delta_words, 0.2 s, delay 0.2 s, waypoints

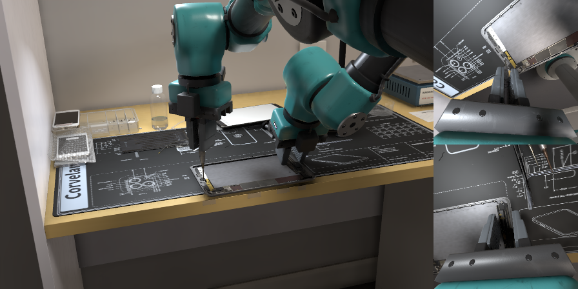R 128 371 890, -13 88 46, 96 0 27, 24. L -36 311 812, 0 100 1, 88 1 -48, 10. Camera 393, -1 37 93, 100 4 0

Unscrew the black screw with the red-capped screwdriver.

R right 0 tipright 1 close 24 L down 2 ccw 26 close 10
